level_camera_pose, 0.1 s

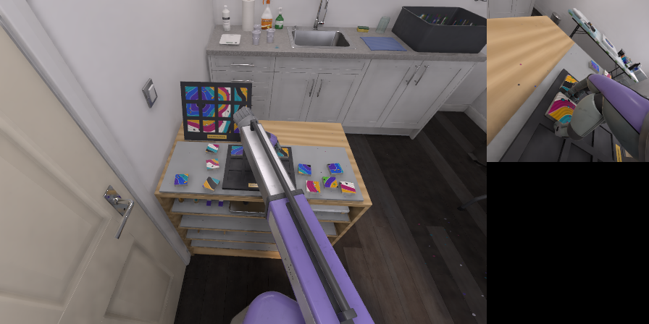R 114 710 674, 0 100 0, 100 0 -7, 51, tips 16 14 122, 24 80 123, 6 80 123, -8 29 64, -17 31 56. Base. Camera 751, 0 76 65, 100 0 0
R528677419500600500600500493051t500500500i500500500m500500500r500500500l500500500 B500500500

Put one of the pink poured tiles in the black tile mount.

R528678419500600500600500493053t500499500r500500499
